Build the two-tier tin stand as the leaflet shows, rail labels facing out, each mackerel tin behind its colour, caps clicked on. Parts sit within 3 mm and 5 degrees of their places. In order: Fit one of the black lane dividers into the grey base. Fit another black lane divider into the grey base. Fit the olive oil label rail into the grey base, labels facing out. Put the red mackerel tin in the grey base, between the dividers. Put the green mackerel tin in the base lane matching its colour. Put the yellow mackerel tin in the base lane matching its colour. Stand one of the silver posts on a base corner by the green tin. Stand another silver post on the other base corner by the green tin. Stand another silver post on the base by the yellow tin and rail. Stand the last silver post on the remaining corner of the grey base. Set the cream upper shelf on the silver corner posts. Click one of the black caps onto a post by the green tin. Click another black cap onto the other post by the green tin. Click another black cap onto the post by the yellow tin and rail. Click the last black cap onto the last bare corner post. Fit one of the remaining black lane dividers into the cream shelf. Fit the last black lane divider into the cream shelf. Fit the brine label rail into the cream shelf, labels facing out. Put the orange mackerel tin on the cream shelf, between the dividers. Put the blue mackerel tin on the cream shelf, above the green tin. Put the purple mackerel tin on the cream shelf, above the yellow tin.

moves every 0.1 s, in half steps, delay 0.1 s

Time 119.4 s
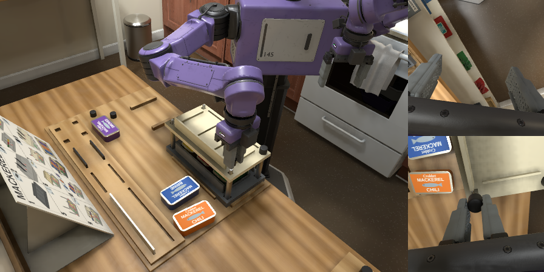C542 R523649392501600500576499565021e472615455 L600627452500600500600500505094e677567486

hold
hold
hold
hold
R498502501
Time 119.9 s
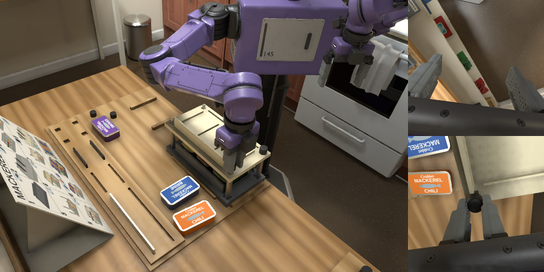C542 R523651392501600500576500565021e473618455 L600627452500600500600500505094e677566486

R498506501
R499510503
R501510502
R500512500
R500512500
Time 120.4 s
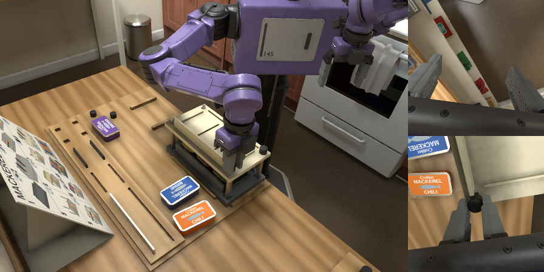C542 R523653392501600500576500565021e472619456 L600627452500600500600500505094e677566486

R500514500
R500514500
hold
R500506500
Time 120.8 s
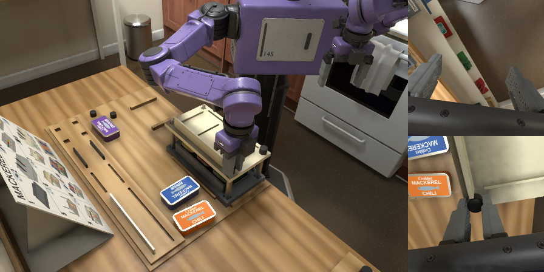C542 R523655392501600500576500565021e472620456 L600627452500600500600500505094e677566486

hold
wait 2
R500510500
R500518500
R498524501
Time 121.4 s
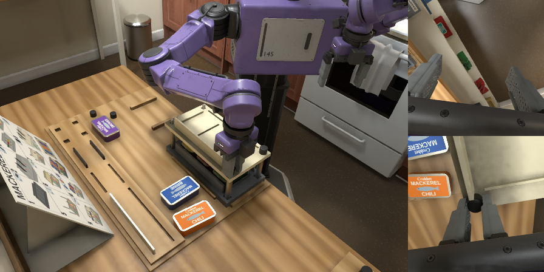C542 R523655392501600499576500565021e472620456 L600627452500600500600500505094e677566486

R498530501
hold
R499530498
hold
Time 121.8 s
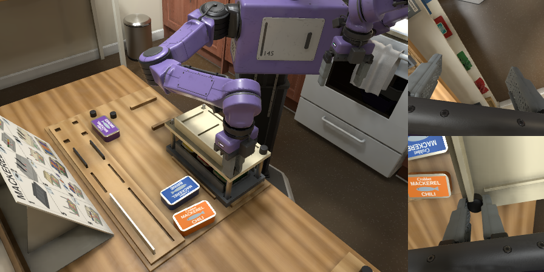C542 R523656392500600498576501565021e472621456 L600627453500600500600500505094e677566486

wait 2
R498514497
R498500497e503504498
R498498497503500501500e503502498
R499498498503500501511
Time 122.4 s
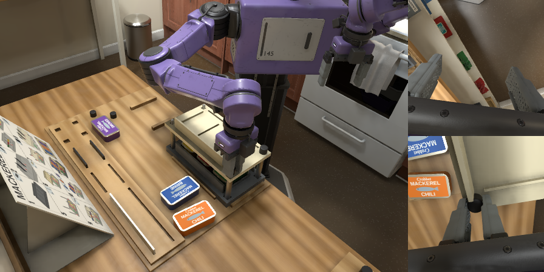C542 R523656392501600499576500565021e472620456 L600627453500600500600500505094e677566486

hold
hold
hold
R500496500
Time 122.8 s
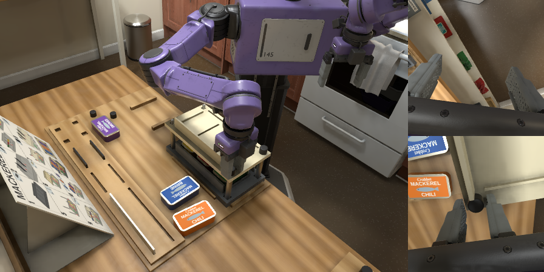C542 R523656392500600500576499565032e473621456 L600627452500600500600500505094e677567486

R500482500
R495464503500498500500
R481444519501494502500
R459432537501490502500
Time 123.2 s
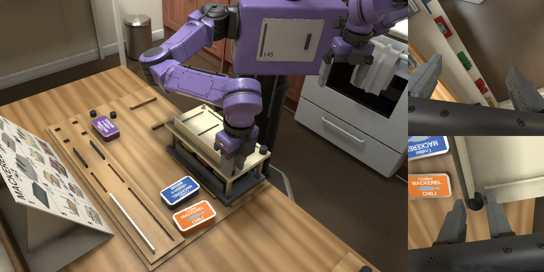C542 R523654392500600500576500565032e472619456 L600627452500600500600500505094e677567486

R430438565503484505500e436468545
R406452587506478506500
R387470603507474507500
R378484611509472506497
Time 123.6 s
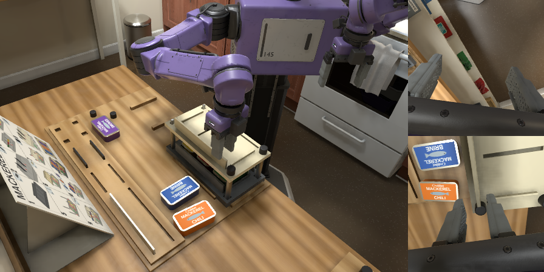C542 R515644400498600501571501570032e464614461 L600627452500600500600500505094e677567486

R376498615509472506500
R376508615510472508500
R376516615508472509500
R376520615508470509500
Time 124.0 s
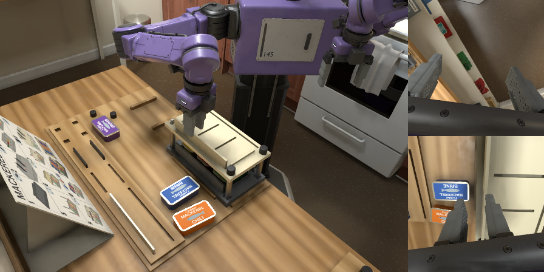C542 R496642417495600504560500580029e449612478 L600627452500600500600500505094e677567486

R376526615508470509500
R376528615506470510500
R378534614506472510500
R378536611505472508500e487480668
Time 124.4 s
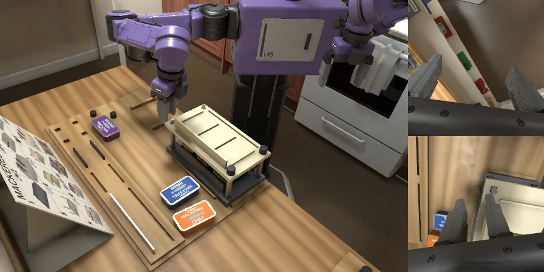C542 R477646435489599505547500588029e440611501 L600627452500600500600500505094e677567486

R378542611505472508500e503478670
R379544608504472510500
R381550607505472511500
R382554606504472510500
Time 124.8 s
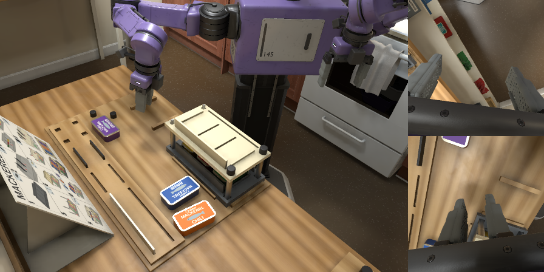C542 R458652452484599506533500594029e439608528 L600627452500600500600500505094e677567486

R386562604504472510500
R390570599503474508500
R399582591501476509500
R411590581501478509500
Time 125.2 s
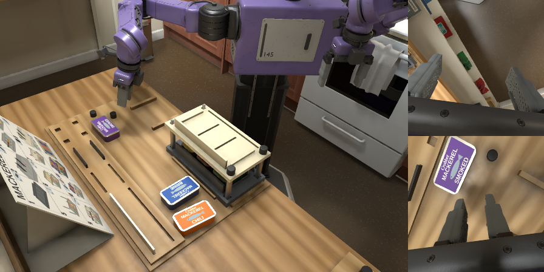C542 R440661469478598504519500598029e446612550 L600627452500600500600500505094e677567486

R435584559501484506500
R459572537e528542534
R480546517
R493526507501498502500
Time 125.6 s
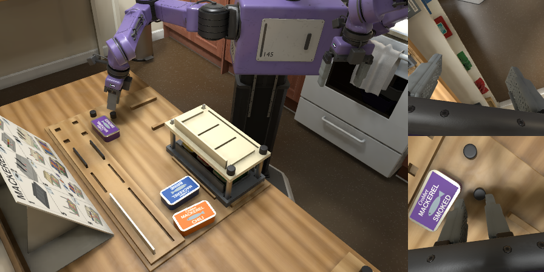C542 R428674480475597502509500600029e454620561 L600627452500600500600500505094e677567486

hold
hold
hold
hold
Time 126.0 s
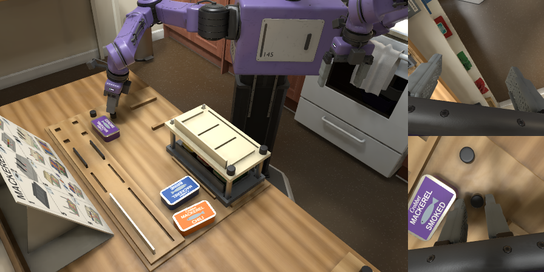C542 R427677481474597503508499600029e455622562 L600627452500600500600500505094e677567486

R500514500498500501500
R501528502
R501538502
R499540503
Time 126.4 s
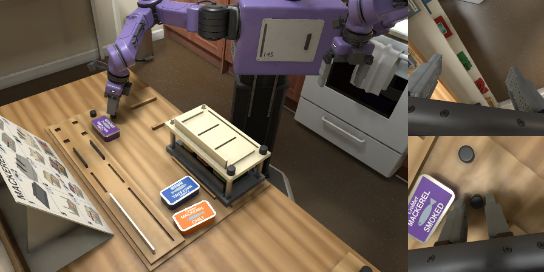C542 R427680481474596502508500600029e455622562 L600627452500600500600500505094e677567486

R500530500
hold
hold
R500500500500500500472
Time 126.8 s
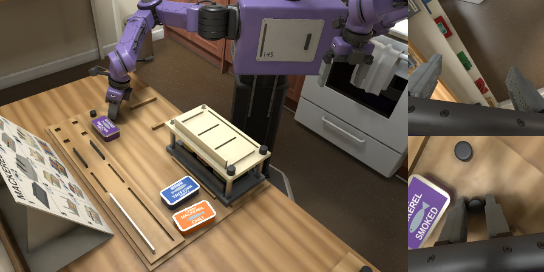C542 R427684481474596502508500600029e455623562 L600627452500600500600500505094e677567486

hold
hold
hold
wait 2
R504482500
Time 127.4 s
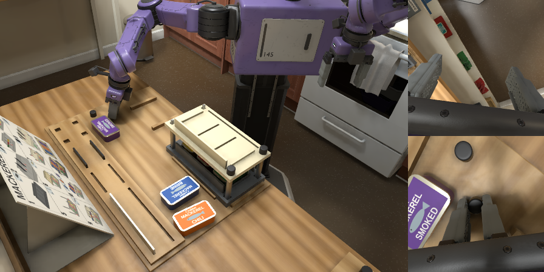C542 R427684481474596502508500600021e455623562 L600627452500600500600500505094e677567486

R512462497500504500500
R539434490500514500500
R568414484500526500500
R596404476500536500500
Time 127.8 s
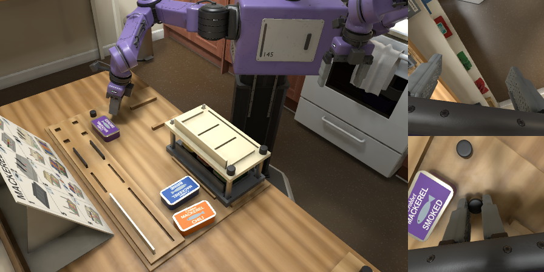C542 R430678480474596503512501599021e455622562 L600627452500600500600500505094e677567486

R616406470502544499500
R630412466502550499500
R639420465502554499500
R645426464501554497500
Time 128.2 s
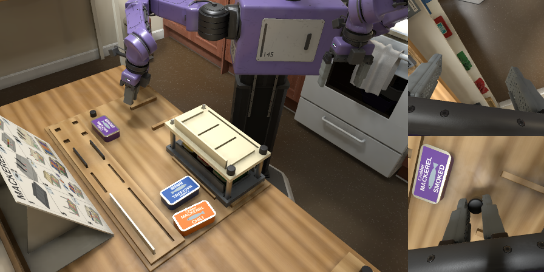C542 R447663475475596509535501594021e449611555 L600627452500600500600500505094e677567486

R649432464501556497500
R652438464501558497500
R655444462502558499500e464500336
R654454463501558497500e475542320
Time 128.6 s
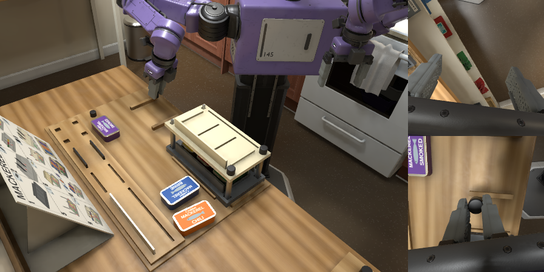C542 R470652469478596515561501579021e442601537 L600627452500600500600500505094e677567486

R651462462501556497500
R647478463501556497500e509584310 Le499500498
R639492463501552497500e527570323
R613510470500542500500e531544365
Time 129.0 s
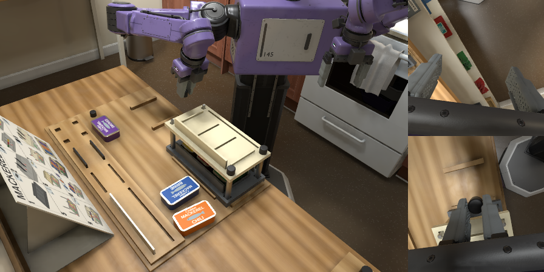C542 R493647463485596522582500557021e439609509 L600627452500600500600500505094e677566486

R577524480500528500500e528522417
R543526490500516500500e513510461
hold
hold
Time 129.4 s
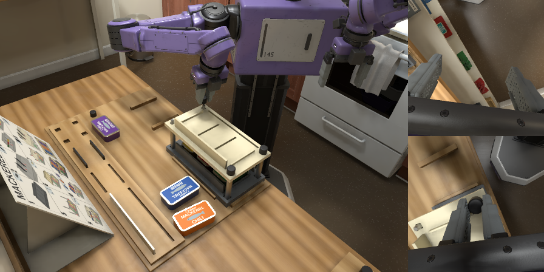C542 R505650460488596524590500544021e443615492 L600627452500600500600500505094e677567486

hold
hold
hold
hold
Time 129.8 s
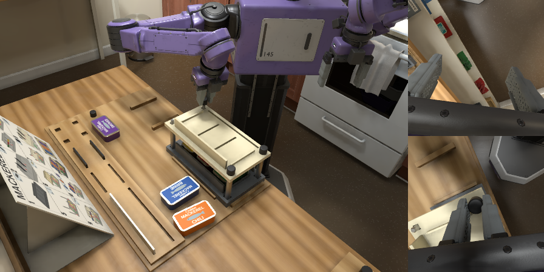C542 R505651459489596524590500543021e443615492 L600627452500600500600500505094e677566486

R500504500
R500506500498500501500
R500510500
R502510499
R500512500
